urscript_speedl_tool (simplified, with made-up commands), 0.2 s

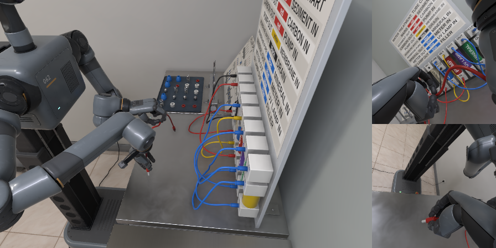R -162 669 521, 32 95 -5, -64 25 73, 4, tips 17 37 123, 25 59 125, 6 55 123, -13 52 121. L -112 584 672, 56 82 10, -81 57 -12, 0, tips 17 -37 107, 24 -51 109, 6 -45 63, -14 -42 56. Base. Camera 791, -2 67 74, 100 3 0

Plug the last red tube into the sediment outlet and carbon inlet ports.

right: speedl(in_tool([-0.098, -0.039, -0.247, -0.02, -0.09, 0.27]), a=5)
right: rq_move(255)
right: set_thumb([0.005, 0.015, -0.005])
right: set_index([0.000, -0.005, -0.005])
right: set_middle([0.000, 0.000, 0.000])
right: set_ring([0.000, 0.000, 0.000])
left: speedl(in_tool([0.000, 0.000, 0.000, 0.00, 0.00, 0.00]), a=5)
left: rq_move(253)
left: set_thumb([0.000, 0.000, 0.000])
left: set_index([0.000, 0.005, -0.003])
left: set_middle([0.000, 0.000, 0.000])
left: set_ring([0.000, 0.000, 0.000])
set_base([0.000, 0.000, 0.00])
